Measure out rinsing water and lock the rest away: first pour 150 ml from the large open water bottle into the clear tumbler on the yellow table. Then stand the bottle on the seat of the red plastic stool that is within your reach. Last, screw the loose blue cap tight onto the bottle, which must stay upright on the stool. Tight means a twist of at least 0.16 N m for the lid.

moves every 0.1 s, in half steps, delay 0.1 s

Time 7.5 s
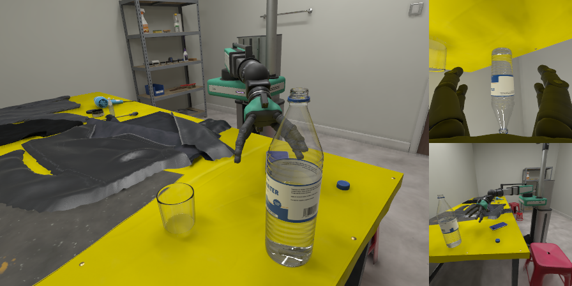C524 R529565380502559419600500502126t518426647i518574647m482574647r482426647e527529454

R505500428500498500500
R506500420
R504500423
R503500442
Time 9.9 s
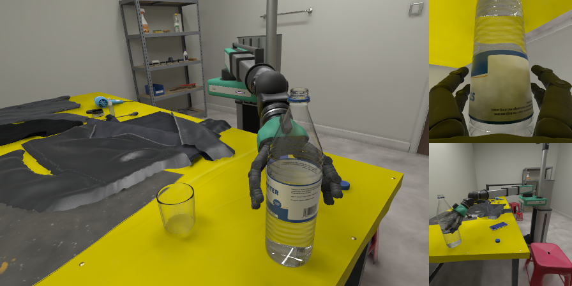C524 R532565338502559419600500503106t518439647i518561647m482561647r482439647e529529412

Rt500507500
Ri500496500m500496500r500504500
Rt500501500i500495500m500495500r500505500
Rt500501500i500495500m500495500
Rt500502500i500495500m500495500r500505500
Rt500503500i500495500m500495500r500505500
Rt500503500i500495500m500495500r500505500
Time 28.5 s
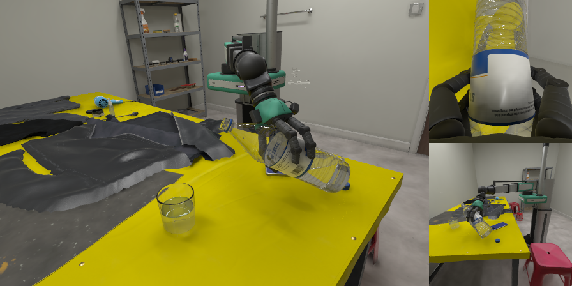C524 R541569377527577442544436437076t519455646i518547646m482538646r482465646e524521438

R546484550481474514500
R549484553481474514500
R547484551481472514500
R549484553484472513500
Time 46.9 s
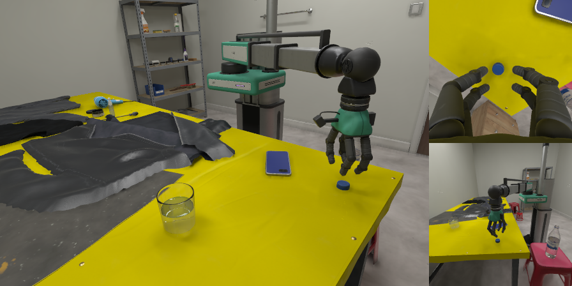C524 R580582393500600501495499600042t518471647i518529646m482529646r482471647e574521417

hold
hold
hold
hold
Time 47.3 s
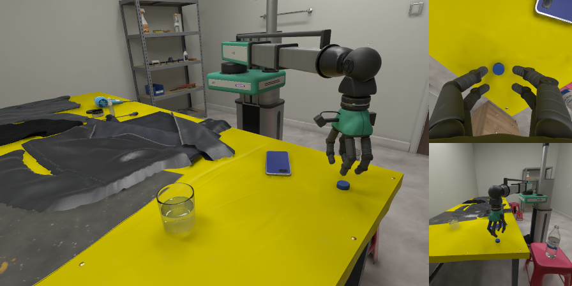C524 R580582393499600500495500600042t518471647i518529646m482529646r482471647e574521417

hold
hold
R500506500
R500518500e498518499
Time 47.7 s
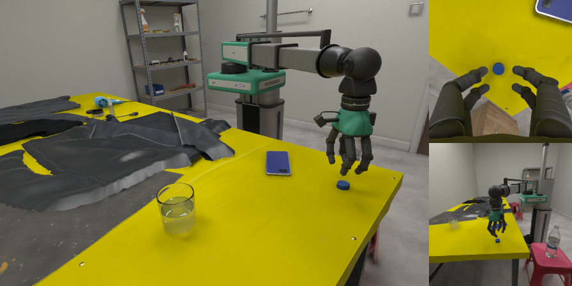C524 R580582393500600500495500600042t518471647i518529646m482529646r482471647e574521417

R500534500e498532499
R500546500e498542499
R500548500e499544497
R500542500e499544497
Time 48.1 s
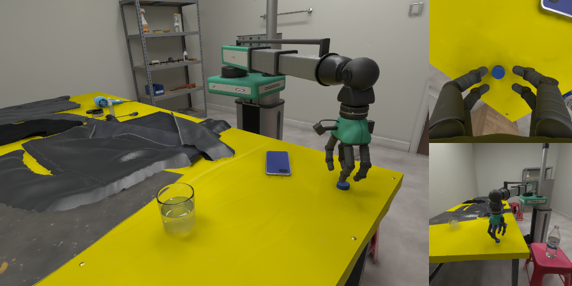C524 R580589393500600500495500600042t518471647i518529646m482529646r482471647e574527417

R500530500e499530497
hold
hold
R502498497t500502500i500499500m500499500r500502500
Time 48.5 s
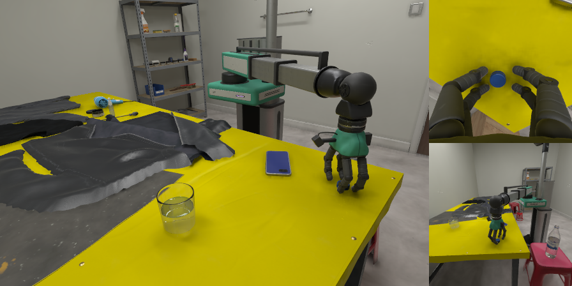C524 R580595393500600500495500600042t518471647i518529646m482529646r482471647e574534417

R504500493t500511500i500491500m500491500r500510500
R504500493t500512500i500489500m500489500r500512500
Rt500513500i500489500m500489500r500512500
R501500498t500506500i500488500m500488500r500512500
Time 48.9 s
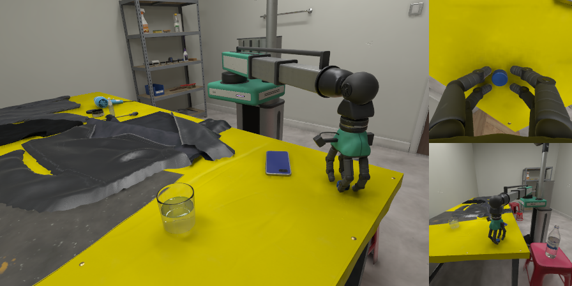C524 R581595392500600500495500600027t518479647i518523646m482523646r482478647e575534416

Rt500506500i500495500m500495500r500505500
Rt500504500i500495500m500495500r500505500
Rt500504498i500496498m500496498r500505498
Rt500510495i500485493m500485493r500515493
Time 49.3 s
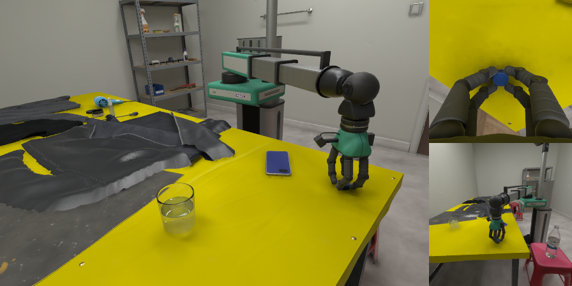C524 R581595392500600500495500600011t518487647i518514647m482514647r482486647e575534416

Rt500515492i500476488m500477488r500523488
Rt500516492i500476488m500476488r500524488
Rt500510496i500485494m500485494r500516493
Rt499509496i500486494
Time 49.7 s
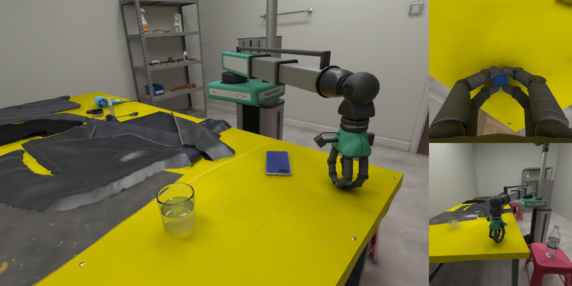C524 R581595392500600500495500600002t519491645i518509644m482509644r482490645e575534416

hold
hold
R500496500
R500482500t499508496i500487494m500487494r500515493e498482499
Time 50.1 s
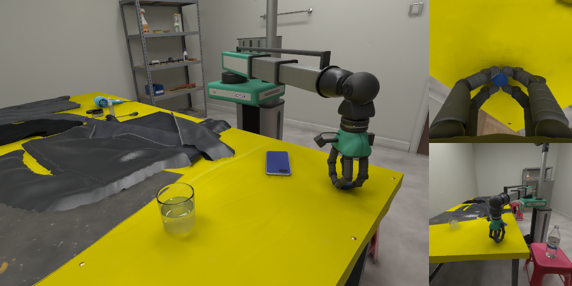C524 R581595392500600500495500600002t520491645i518510645m482509645r482490645e575534416

R500466500e498466499
R500454500e498458499
R500452500e498456499
R500456500e498456499
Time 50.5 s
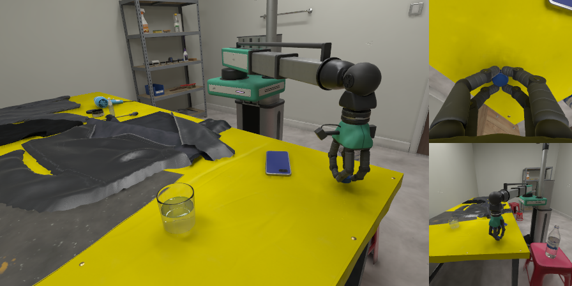C524 R581589392500600500495500600002t520491645i518510645m482510645r482490645e575527416

R500470500e498470499
hold
hold
hold
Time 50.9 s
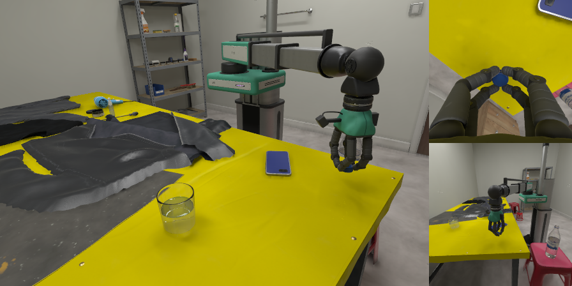C524 R581582392500600500495500600002t520491645i518510645m482510645r482490645e575521416

hold
R507500507500498500500
R519500515500496500500
R536500532500494500500
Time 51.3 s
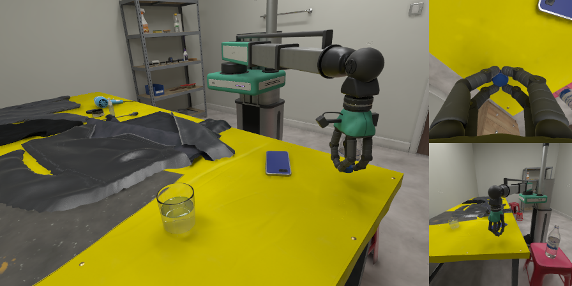C524 R582583392500600500494500600002t520491645i518510645m482510645r482490645e575521416

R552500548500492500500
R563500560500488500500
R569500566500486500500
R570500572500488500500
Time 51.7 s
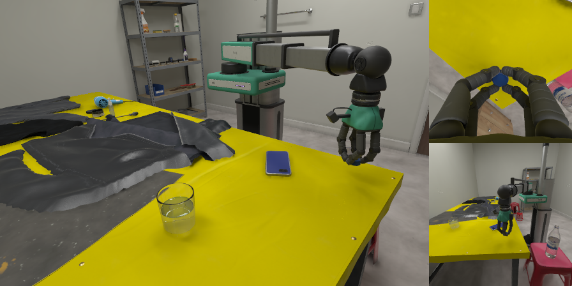C524 R592582402500600500487500599002t520491645i518510645m482510645r482490645e584521426

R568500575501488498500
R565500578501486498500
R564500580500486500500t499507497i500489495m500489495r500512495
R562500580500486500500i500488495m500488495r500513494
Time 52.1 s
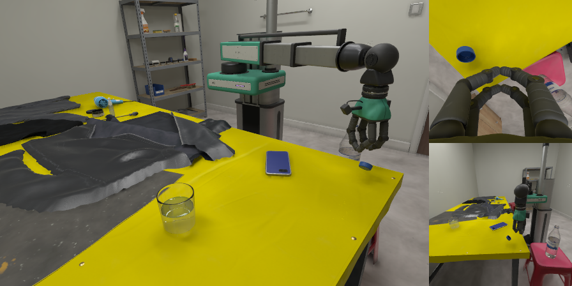C524 R607582419500600500477500597000t519494644i518506643m482506643r482495643e597521442

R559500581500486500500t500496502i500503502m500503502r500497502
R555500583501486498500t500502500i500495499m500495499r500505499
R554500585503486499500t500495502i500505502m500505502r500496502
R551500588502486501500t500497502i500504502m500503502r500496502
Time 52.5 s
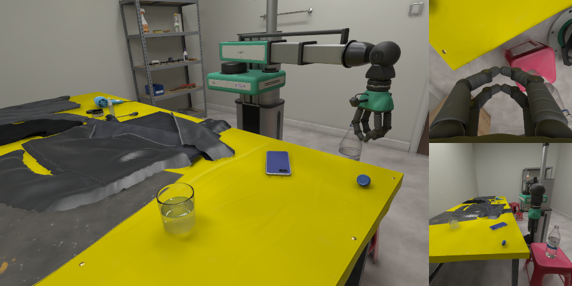C524 R620582438500600500467500594000t518492645i518506644m482507645r482494645e607521459

R549500589500486500500
R543500590501486498500
R542500591501484498500
R538500591500484500500
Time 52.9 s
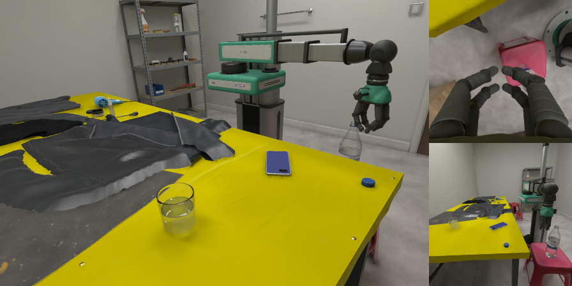C524 R630582458499600500457500590005t518489647i518510646m482510647r482490647e616521478

R521500558
hold
hold
hold
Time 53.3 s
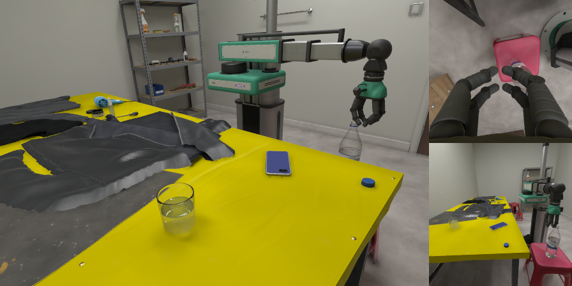C524 R635582470499600500451500587005t518489647i518510646m482510647r482490647e619521490

R498500489500502500500t500499500i500502500m500502500r500498500
R495500475500504500500t500490500i500510500m500510500r500490500
R488500453500506500500t500482500i500518500m500518500r500482500
R480500433500508500500t500484500i500517500m500517500r500483500
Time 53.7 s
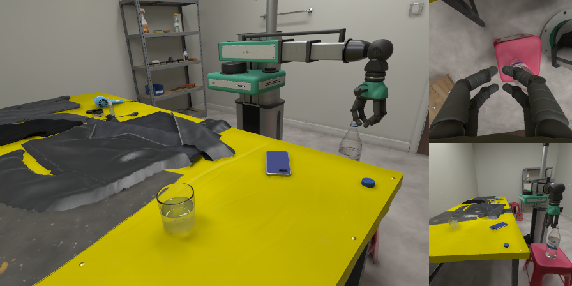C524 R635582468499600500452500588010t518487647i518512646m482513647r482488647e619521487

R475500415500512500500
R469500407500514500500
R466500404500514500500
R463500405500514500500
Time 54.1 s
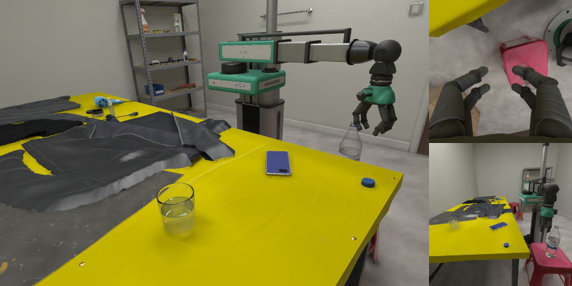C524 R630582450499600500460500591042t518471647i518529646m482529647r482471647e616521470

R460500405498512499500
R456500408498512499500
R452500410500514500500
R450500410499514502500
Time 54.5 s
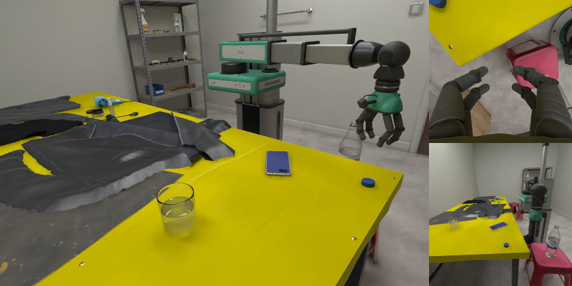C524 R621582429500600500469500595042t518471647i518529646m482529647r482471647e609521450

R447500414499512502500
R446500415500512500500
R447500421500512500500
R451500430498510499500
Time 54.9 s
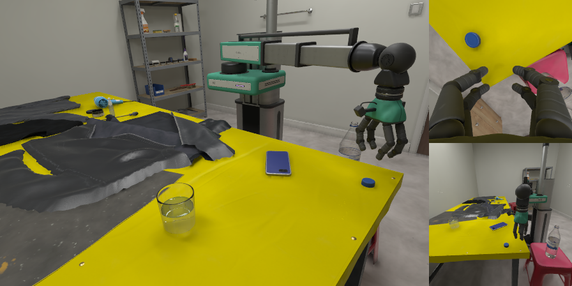C524 R610582409500600501479499598042t518471647i518529646m482529647r482471647e600521431

R458500445497508501500
R466500458499506502500
R479500471500504500500
R485500483
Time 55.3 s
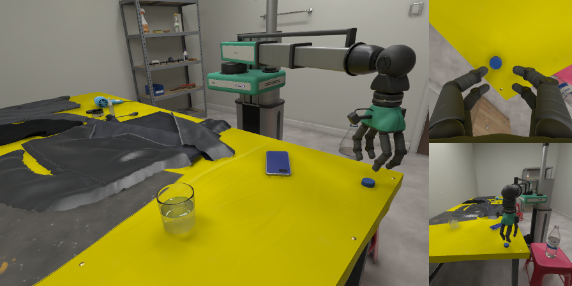C524 R601582396500600500485500599042t518471647i518529646m482529647r482471647e592521419

R493500493
hold
hold
R500504500
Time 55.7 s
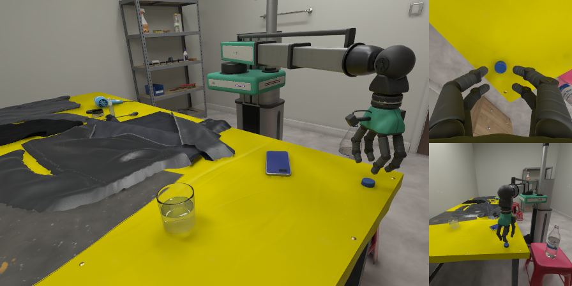C524 R599582393500600500486500599042t518471647i518529646m482529647r482471647e590521417

R500518500e502518501
R500534500e502534501
R500546500e502542501
R500548500e501544498
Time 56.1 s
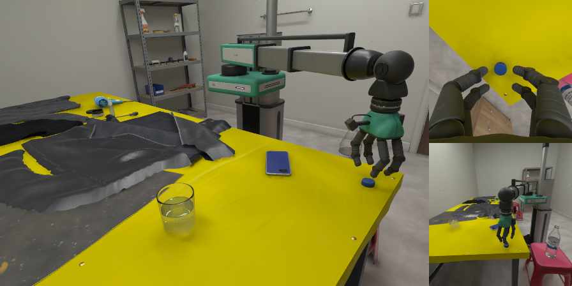C524 R599586393500600500486500599042t518471647i518529646m482529647r482471647e590525417

R500544500e501544498
R500530500e501530498
R500512500
hold
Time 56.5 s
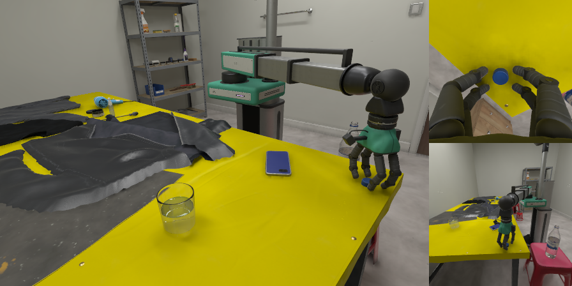C524 R599595393500600500486500599042t518471647i518529646m482529647r482471647e590534417

hold
hold
Rt500502500i500499500m500498500r500502500
R498500499t500511500i500491500m500490500r500510500
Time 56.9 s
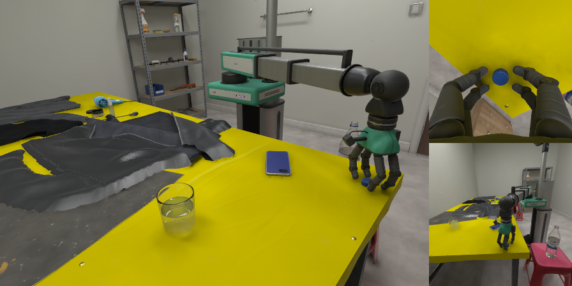C524 R599595393500600500486500599042t518471647i518529646m482529647r482471647e590534417

R498500499500502500500t500513500i500489500m500488500r500512500
R498500499t500513500i500489500m500488500r500512500
Rt500506500i500488500m500488500r500512500
Rt500506500i500494500m500495500r500506500
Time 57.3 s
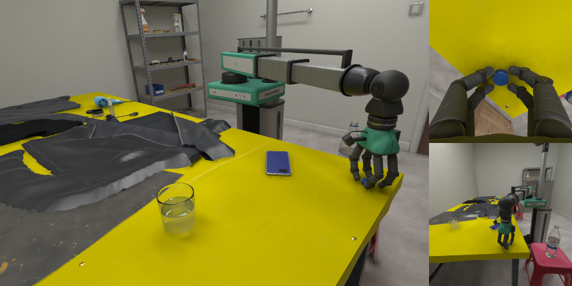C524 R599595393500600500487500599021t518483647i518520646m482519647r482481647e590534417

Ri500495500m500494500r500505500
Rt500504498i500496498m500495498r500505498
Rt500510495i500486494m500484493r500515493
Rt500515492i500478489m500477488r500522488
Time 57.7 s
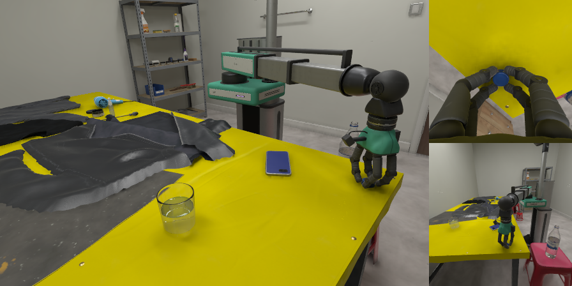C524 R598595393500600500487500599011t518488647i518514647m482513647r482488647e590534417

Ri500480491m500480490r500519491
Rt499514493i500480490m500480490r500520490
Rt499509496i500487494m500486494r500514494
Ri500486494
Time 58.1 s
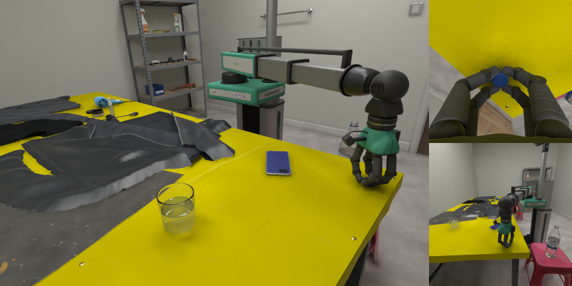C524 R599595393500600500487500599003t519491645i518510645m482509645r482491645e590534417

hold
Rr500515493
hold
hold
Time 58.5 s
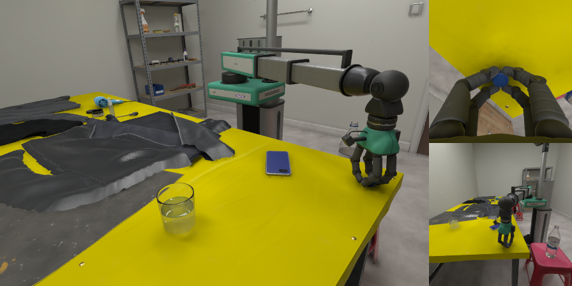C524 R599595393500600500487500599004t519491645i518510645m482509645r482491645e590534417

R500496500
R500482500e500482500
R500464500e500466500
R500452500e500456500
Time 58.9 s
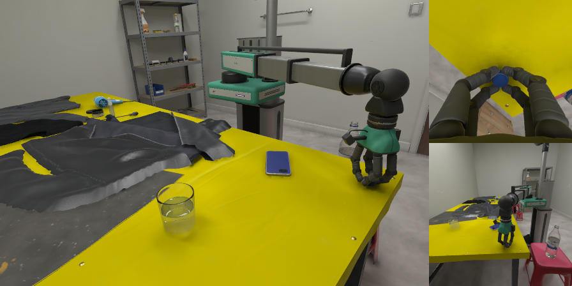C524 R599594393500600500487500599004t519491645i518510645m482509645r482491645e590532417

R500452500e500456500
R500456500i500487494m500487494r500514494e500456500
R500470500e500470500
hold
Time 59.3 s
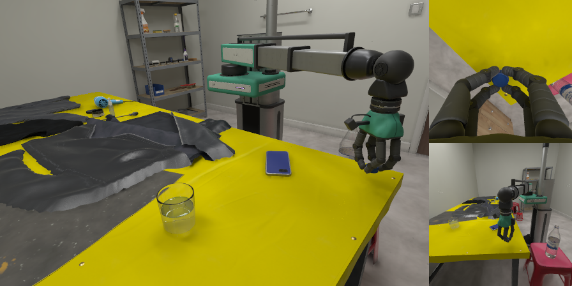C524 R599584393500600500487500599004t519491645i518510645m482509645r482491645e590522417

hold
hold
hold
R506500509500498500500
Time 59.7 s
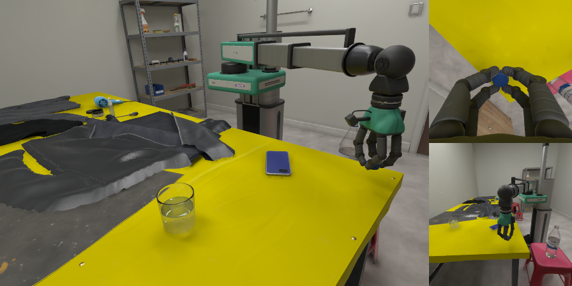C524 R599582393500600500487500599004t519491645i518510645m482509645r482491645e590521417

R515500520500496500500
R532500539500494500500
R546500553500492500500
R555500569500490500500
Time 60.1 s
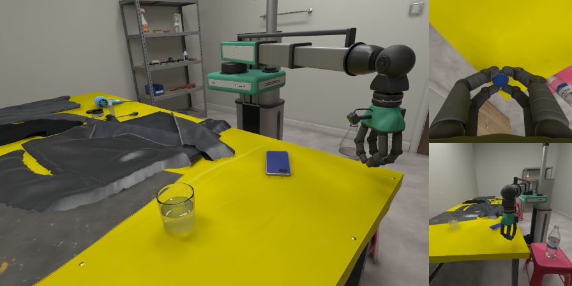C524 R602582398500600500484500599004t519491645i518510645m482509645r482491645e593521421

R558500578500488500500
R559500584500486500500
R557500584500486500500
R554500587500488500500
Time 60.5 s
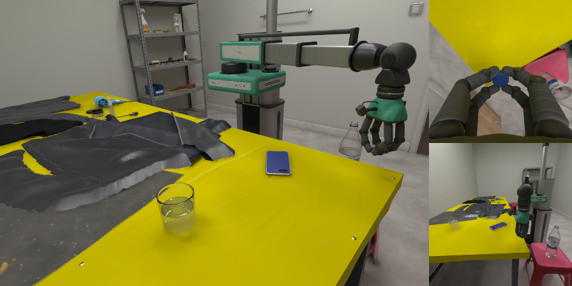C524 R615582415500600500475500597004t519491645i518510645m482509645r482491645e604521437

R550500590501488498500
R549500591503486499500
R546500592502486501500
R544500592500486500500
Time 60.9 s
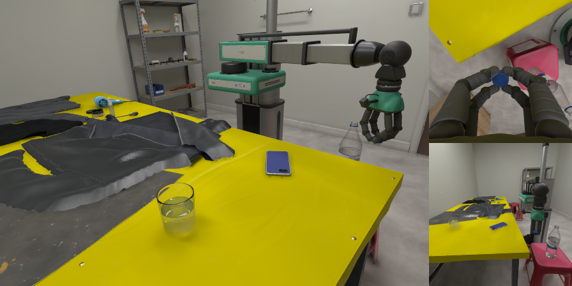C524 R626582435500600500465500594004t519491645i518510645m482509645r482491645e613521456

R538500593501486498500
R537500595501486498500
R534500596500486500500
R530500598500486500500
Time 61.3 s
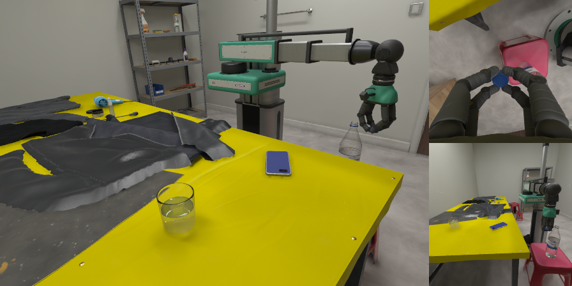C524 R634582456500600500455500589004t519491645i518510645m482509645r482491645e619521476

R526500600501486498500
R523500598501486498500
R518500594502486501500
R514500587502488501500
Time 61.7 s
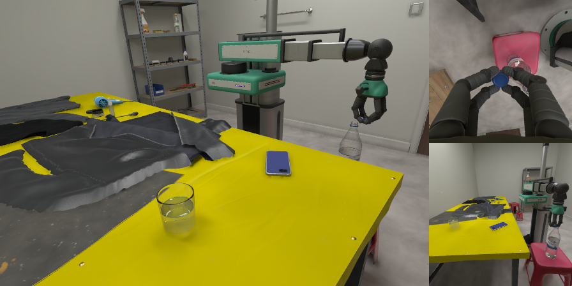C524 R640582478500600500446501584004t519491645i518510645m482509645r482491645e622521497

R510500574501488498500
R506500559501490498500
R505500547500494500500
R503500531500496500500
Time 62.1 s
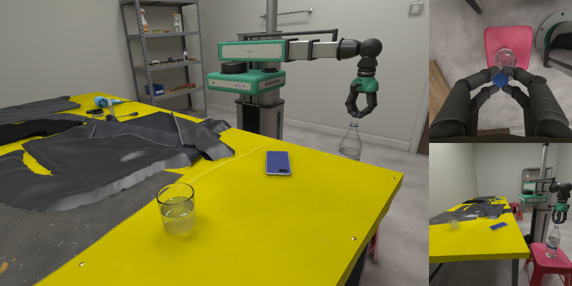C524 R642582495500600500438500579004t519491645i518510645m482509645r482491645e623521512

R502500518
R500500507
hold
R500500500
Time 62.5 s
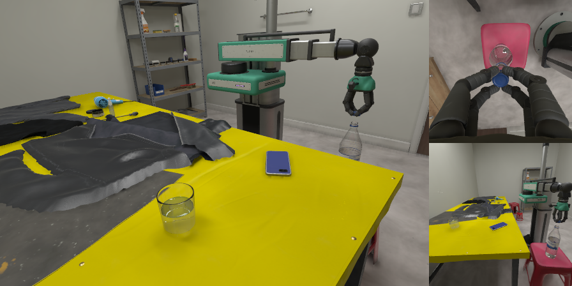C524 R642582500500600500437500578004t519491645i518510645m482509645r482491645e623521516

hold
hold
R500510500500498500500e501510498
R500526500e501526498
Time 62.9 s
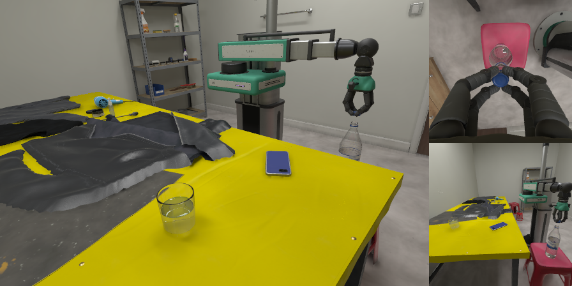C524 R642582500500600500437500578004t519491645i518510645m482509645r482491645e623521516

R500540500e501538498
R500542500e501542498
R500534500e501534498
R500520500e501520498
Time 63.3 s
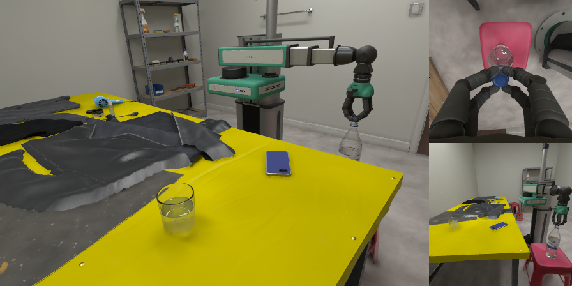C524 R642590500500600500436500577004t519491645i518510645m482509645r482491645e623528516

hold
Rt499510496i500485494m500485493r500515493
Rt499512495i500483492m500482492r500518491
Rt499513494i500480491m500480490r500520490
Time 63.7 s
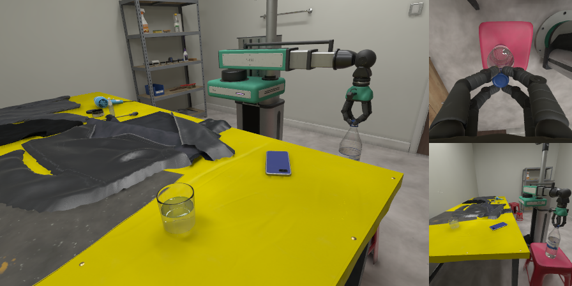C524 R642592500500600500436500577003t519491645i518510645m482509645r482491645e623531516

R501500498500502500500i500481491
R501500498500518500500t499512494m500482491r500519491
R500500500500542500500t499511495i500483492r500518492
R500500500500566500500
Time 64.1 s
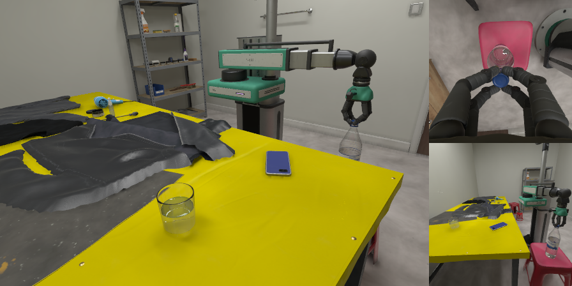C524 R642592500500600500441500581002t519492645i518510645m482508645r482492645e623531516

R501500498500584500500t499510495i500484493m500484492r500516492
R501500498500594500500t499509496i500485494m500485493r500515493
R500500500500596500500i500486494
R500500500500596500500
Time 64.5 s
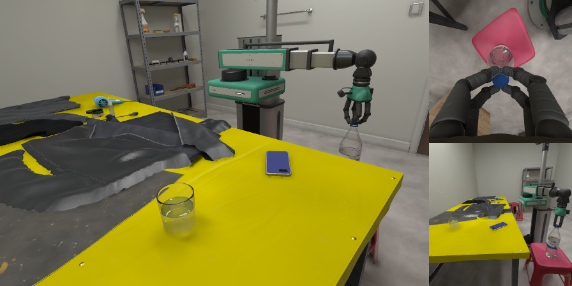C524 R642592500500600500496500600003t519492645i518510645m482509645r482492645e623531516

R502500501500598500500t499509496m500486494r500514494
R502500501501598498500
R500500500501596498500i500487494
R500500500500596500500t499508496m500487494r500513494
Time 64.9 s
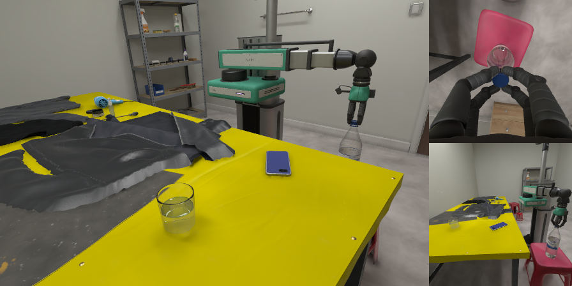C524 R642592500500600500564500577003t519491645i518510645m482509645r482492645e623531516

R500500500500598500500i500488495
R501500498500584500500
R501500498500568500500t499509496i500486494m500486493r500514493
R502500501500542500500t499507497i500490496m500489495r500511495
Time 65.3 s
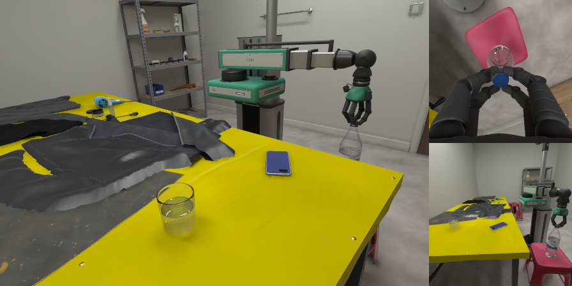C524 R642592500500600500598500518004t519491645i518510645m482509645r482491645e623531516

R500498500501516498500t499506498i500491497m500491496r500509496
hold
R500500500500500500500i500490496m500489496r500511496
Rt499508497i500488495m500487495r500513495
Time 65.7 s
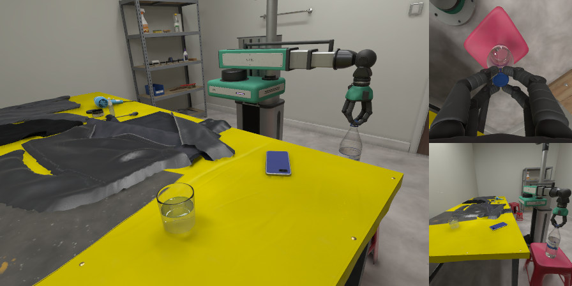C524 R642592500500600500600500499004t519491646i518511646m482509645r482491646e623531516

R500502500t499509496i500487494m500487494r500513494
R500504500t499508497i500488495m500488495r500512495
Rt499506497i500491496m500491496r500509496
Rt499506498i500491497
